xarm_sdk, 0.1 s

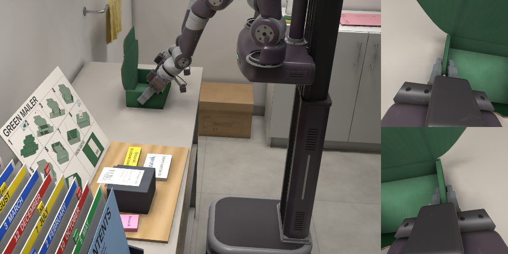R 490 -108 22, 62 -6 -78, -3 -100 5, 15. L 494 112 37, 65 3 -76, -3 -100 -6, 17. Base. Camera 205 1858 881, 5 -88 -48, -100 -7 2
right.set_servo_cartesian([490.2, -107.9, 21.9, 176.2, -38.3, 0.7])
right.set_gripper_position(136)
left.set_servo_cartesian([493.7, 111.9, 37.3, -175.6, -40.0, -4.5])
left.set_gripper_position(154)
base.move(0.0, 0.0, 0.0)

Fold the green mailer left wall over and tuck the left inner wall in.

right.set_servo_cartesian([488.0, -107.0, 10.8, 174.8, -40.3, 1.7])
right.set_gripper_position(99)
left.set_servo_cartesian([493.7, 112.2, 30.9, -174.3, -40.2, -4.9])
left.set_gripper_position(100)
base.move(0.0, -0.1, 0.0)
